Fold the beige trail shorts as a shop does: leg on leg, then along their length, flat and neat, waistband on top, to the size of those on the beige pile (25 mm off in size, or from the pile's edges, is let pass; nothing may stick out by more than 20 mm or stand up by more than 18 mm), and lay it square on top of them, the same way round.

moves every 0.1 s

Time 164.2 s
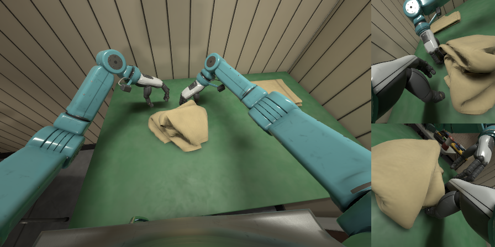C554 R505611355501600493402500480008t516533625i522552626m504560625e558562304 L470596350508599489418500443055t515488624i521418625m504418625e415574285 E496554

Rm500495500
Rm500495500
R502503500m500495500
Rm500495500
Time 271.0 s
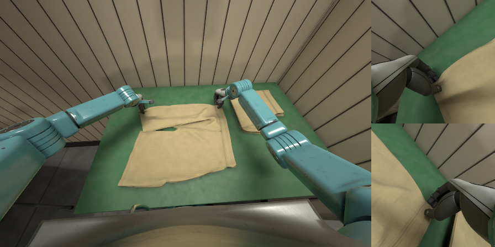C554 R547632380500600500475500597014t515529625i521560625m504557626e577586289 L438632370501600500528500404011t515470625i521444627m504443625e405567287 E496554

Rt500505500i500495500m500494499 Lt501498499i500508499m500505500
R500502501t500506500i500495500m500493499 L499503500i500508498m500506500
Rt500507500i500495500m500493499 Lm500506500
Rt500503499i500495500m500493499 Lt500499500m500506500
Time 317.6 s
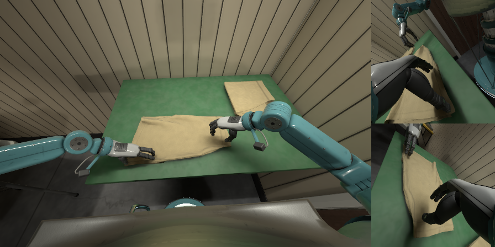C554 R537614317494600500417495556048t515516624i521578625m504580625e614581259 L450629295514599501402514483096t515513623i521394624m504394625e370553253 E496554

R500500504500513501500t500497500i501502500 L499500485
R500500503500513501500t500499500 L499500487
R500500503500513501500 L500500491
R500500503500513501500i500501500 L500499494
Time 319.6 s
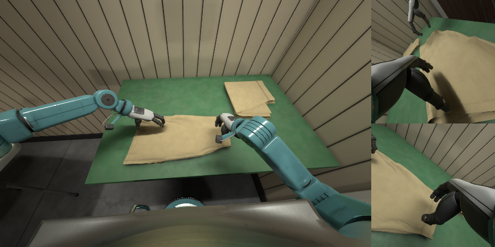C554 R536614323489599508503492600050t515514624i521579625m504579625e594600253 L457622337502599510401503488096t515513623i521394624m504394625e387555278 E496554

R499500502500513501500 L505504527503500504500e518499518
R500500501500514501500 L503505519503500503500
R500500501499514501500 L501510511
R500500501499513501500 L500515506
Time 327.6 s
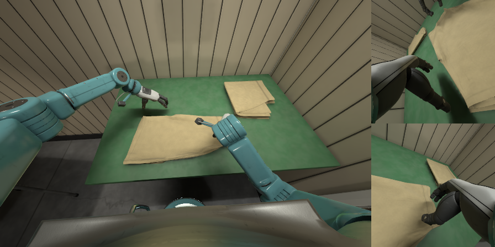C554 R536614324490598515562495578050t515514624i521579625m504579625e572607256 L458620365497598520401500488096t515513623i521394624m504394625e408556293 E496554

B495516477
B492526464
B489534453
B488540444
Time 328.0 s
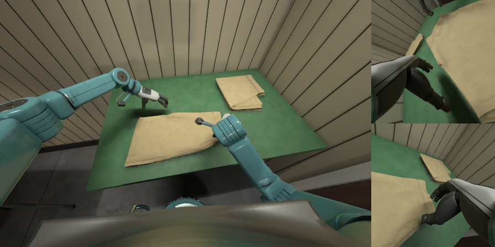C554 R536614324490598515562495578050t515514624i521579625m504579625e573607258 L458620365498598519401500488096t515513623i521394624m504394625e408556292 E496554

B487545436
B486550430
B486552427
B486553426
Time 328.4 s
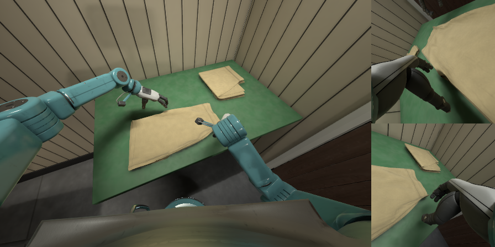C554 R536614324489598515562495578050t515514624i521579625m504579625e573607259 L458620365498598520401500488096t515513623i521394624m504394625e409556292 E496554

B486552428
B486549431
B487544437
B489539445
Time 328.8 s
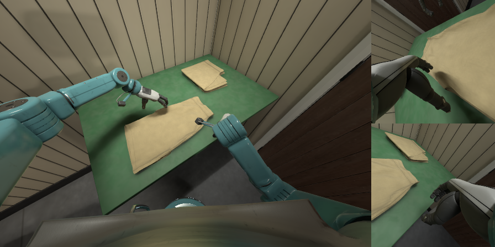C554 R536614324490598515562495578050t515514624i521579625m504579625e573607258 L458620365498598520401500488096t515513623i521394624m504394625e409556292 E496554

B491532454
B493524465
B495516477
B497507490
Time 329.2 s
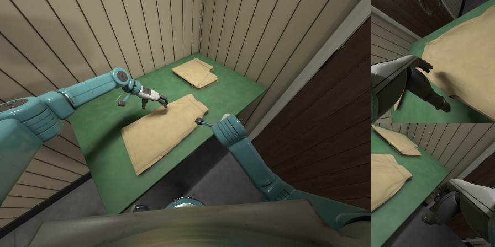C554 R536614324490598515562495578050t515514624i521579625m504579625e572607256 L459620365498598520401500488096t515513623i521394624m504394625e408556293 E496554

L500500500
hold
hold
hold
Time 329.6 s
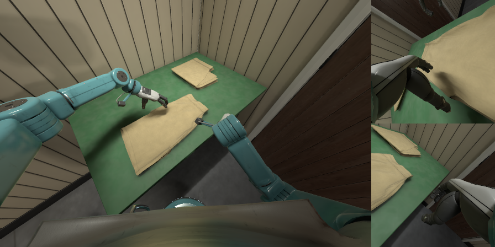C554 R536614324490598515562495578050t515514624i521579625m504579625e572607256 L458620365498598520401500488096t515513623i521394624m504394625e408556293 E496554

hold
hold
hold
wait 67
Re511495509
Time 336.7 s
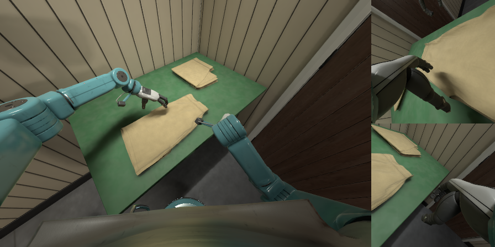C554 R536614324490598515562495578050t515514624i521579625m504579625e572607256 L458620365498598520401500488096t515513623i521394624m504394625e408556293 E496554

Re521490517
Re524487520
Re518489516
hold
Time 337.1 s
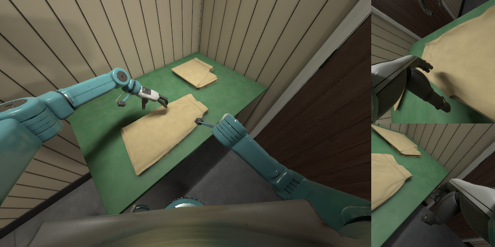C554 R536614324490598515562495578050t515514624i521579625m504579625e580602263 L458620365498598520401500488096t515513623i521394624m504394625e408556293 E496554

hold
hold
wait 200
R496500500t500499500m500501500 L500500500500499500500t500497501i500502501m500501500
R477500498501500501500t500497500i500503500m500503500e472509495 L499500499499496500500t500489501i500511501m500507500
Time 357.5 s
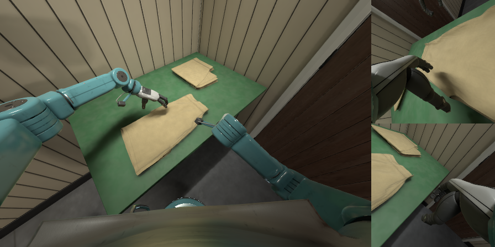C554 R535614324490598515562495578050t515514624i521579625m504579625e580602263 L458620365497598520401500488096t515512623i521394624m504394625e408556293 E496554

R456501497502500502500e452513493 L498500498498492499500t500484501i500517501m500512500
R447502496502500502500 L497500498497490498500t500486500m500512500
R448502496502500502500 L498501498497490499500t500488500i500511500m500512500
R452503496503500503500 L499502498497490499500t500494500m500512500
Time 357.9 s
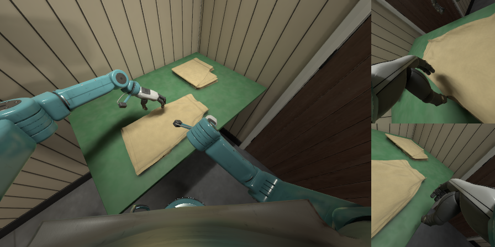C554 R516614323487598517563495578055t515512624i521582625m504582625e561606263 L457620364497599516403501475072t515496624i521411625m504407625e405555292 E496554

R455503496503500503500 L499501498498490499500t500493500i500506500m500511500
R459504496502500503500e474497503 L498501498498490499500t500494500i500503500m500500501
R462505497502500503500e482494511 L498502499497490499500t501485499i500509500m500501500
R467506498502500503500e488493513 L499503500497490499500t500498500i500502500m500501500
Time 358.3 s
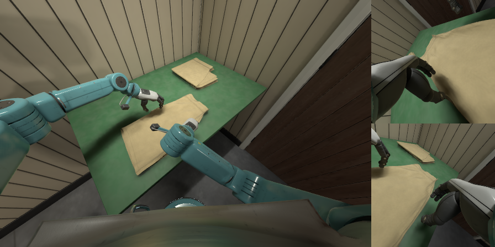C554 R497616321483596521563494577055t515512624i521582625m504582625e549604264 L457621363496599511408501461056t515487624i521418625m504414626e403555291 E496554

R472506498502500503500e490493511 L499502499498490499500t500492500i500506500m500507499
R477505497502499503500e494494509 L499502499498490499500t500506501i500497500m500503500
R481506498502499503500e497495509 L499503499497490499500i500497500
R487507499502500503500e500497507 L499504500497490499500t500506500
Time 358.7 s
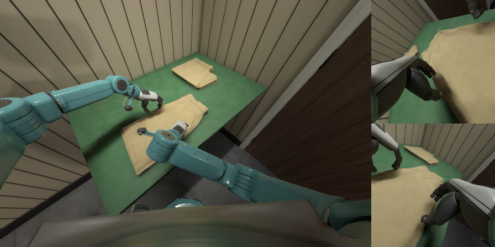C554 R487619321480595524563494578055t515512624i521582625m504582625e546601269 L456622363496600507415500447052t515486625i521420625m504418625e402554290 E496554

R493507499502500503500e502499504 L500504501498491499500
R497508499e505499502 L500505500499495499500
R499509500e505499503 L500506500
R500512500e505499503 L500508500
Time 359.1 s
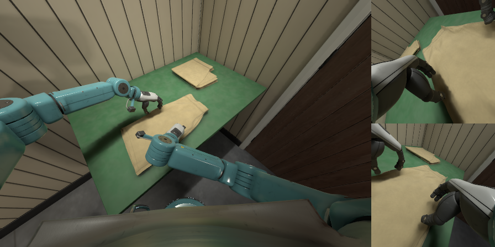C554 R484622320477594526563494577055t515512624i521582625m504582625e547601271 L456624363497600505420500440056t515489624i521418625m504418625e402554290 E496554

R501514500e506500503 L500511500
R501515500 L500512500
R500514500 L500512500
R500509500 L500508499
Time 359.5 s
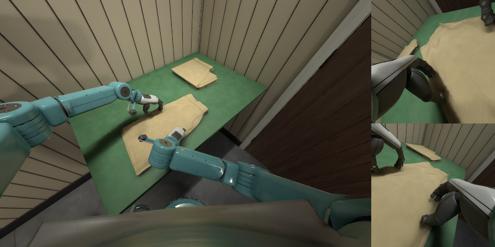C554 R485628320477594526563494577055t515512624i521582625m504582625e549601270 L456629363497600504420500441056t515489624i521418625m504418625e403557290 E496554

L500503500
hold
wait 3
R500501501 L500501500
R499502501 L500503500
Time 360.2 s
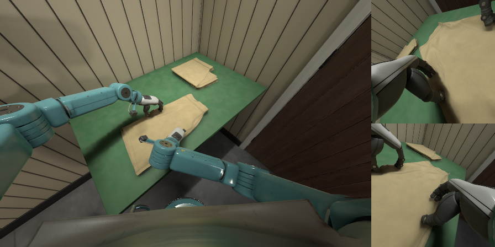C554 R485629320477594526563494577055t515512624i521582625m504582625e549601270 L456630363497600505420500441056t515489624i521418625m504418625e403557290 E496554

L500504500
L500503500
R500501500 L500503500
R500502500 L500503500
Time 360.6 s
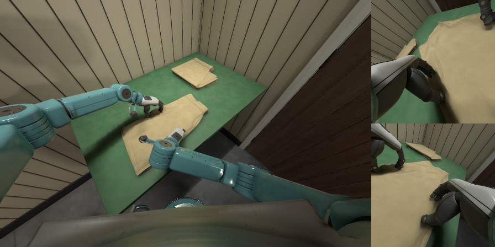C554 R484629321477594526563494577055t515512624i521582625m504582625e548601270 L456631363497600505420500441056t515489624i521418625m504418625e404558290 E496554

R499503501 L500503500
R499503501 Lm500499500
R499503501 L499503500
R499503501t500504500i500497500m500497500 Lt500496500i500503500m500503500
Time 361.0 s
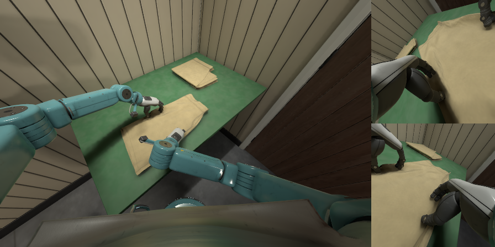C554 R484631321477594526563494577055t515512624i521582625m504582625e548601270 L456631363497600505420500441056t515489624i521418625m504418625e404559290 E496554

Rt500506500i500495500m500495500 L499503500t500494500i500505500m500505500
R500502501
Rt500505500i500495500m500495500 L499504500i500505500m500505500
R500503500t500504500i500495500m500495500 Lt500496500i500505500m500505500
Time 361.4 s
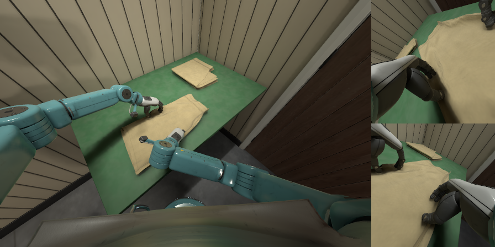C554 R484631321477594526563494577046t515517624i521577625m504579625e548601270 L456632363497600505420501441049t515485624i521421625m504422625e404559290 E496554

Rt500504500 Lt500496500i500505500m500505500
Rt500504500i500496500m500495500 Lt500496500i500505500m500505500
R499503500t500504500i500496500 Lt500495500i500505500m500505500
Rt500504500i500496500m500496500 L499504499i500505500m500505500
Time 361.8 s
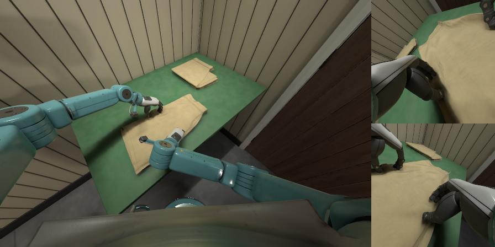C554 R484631321477594526563494577039t516520625i521572625m505576625e548601270 L456632363497600505420501440042t515483624i521425626m504427625e404559290 E496554

Rt500504500i500496500m499496500 Lt500495500i500506500m500505500
Rt499505500i500496500m499496500 Lt500495500i500506500m500505500
R500503500i500496500m499496500 Lt500495500i500506500m500506500
R500504500t499505499i500496500m500496500 Lt500494500i500507500m500506500
